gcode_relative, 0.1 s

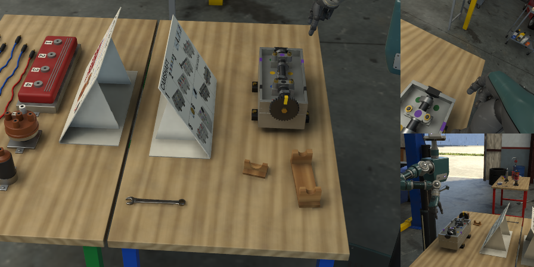R 397 -306 251, 22 15 -96, 32 -94 -8, 47, tips 16 4 125, 15 89 126, 7 44 75, -10 40 66, -21 39 59. Base. Camera -18 1504 1308, 32 -70 -64, -91 -41 0

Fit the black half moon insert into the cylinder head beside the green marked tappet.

G91 G1 X-0.7 Y0.3 Z0.2 A0.0 B0.0 C0.0 S46.4
